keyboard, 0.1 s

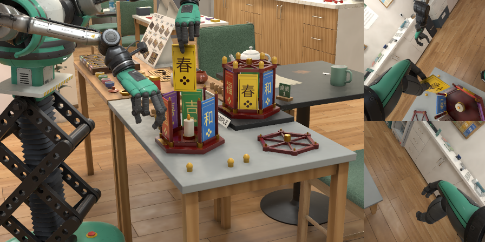R -100 412 1242, 1 100 -1, 77 -2 -64, 50, tips 15 14 124, 24 79 125, 6 80 125, -10 40 66, -22 39 59. L -5 290 1576, 0 100 -1, 15 1 99, 0, tips 15 -38 124, 16 -54 126, 6 -44 64, -10 -43 56, -22 -42 52. Base. Camera 1398, -1 32 95, 100 3 0

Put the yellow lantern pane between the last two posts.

L> a1 f2 w1 k1 q1
